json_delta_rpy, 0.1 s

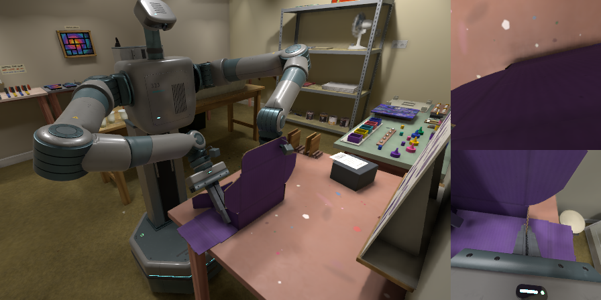R 592 -104 20, 64 1 -77, -2 -100 -2, 3. L 594 81 33, 1 1 -100, -10 -99 -1, 22. Base. Camera 999 -450 524, -68 58 -45, 66 75 -3

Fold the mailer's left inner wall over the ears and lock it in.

{"right": {"position": {"x": 2.9, "y": 12.6, "z": 15.8}, "rotation": {"roll": 1.2, "pitch": -2.0, "yaw": 2.0}, "grip": 0.00}, "left": {"position": {"x": 3.6, "y": -14.0, "z": 29.7}, "rotation": {"roll": 0.7, "pitch": -0.9, "yaw": -0.1}, "grip": 0.21}, "base": {"forward": -0.3, "left": 0.0, "turn_left": 0.0}}
